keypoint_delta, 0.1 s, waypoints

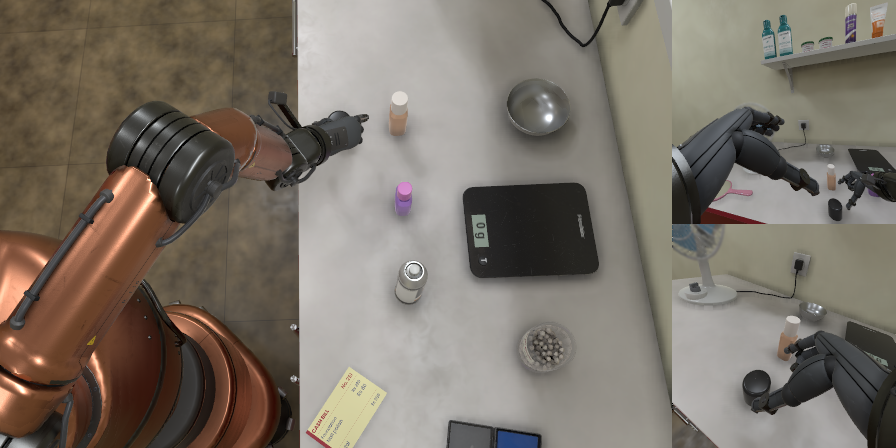R -40 924 514, -8 79 61, 99 -1 14, 52, tips 13 -5 104, 12 84 105, 5 37 62, -8 34 55. L -268 639 618, 70 56 -45, -70 43 -57, 81, tips 13 10 103, 18 -89 104, 3 -89 105, -11 -90 102. Camera 1016, -5 94 33, 100 5 0

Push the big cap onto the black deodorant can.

R500507500503500501494500500t500500500i500500500m500500500r500500500 L500500500
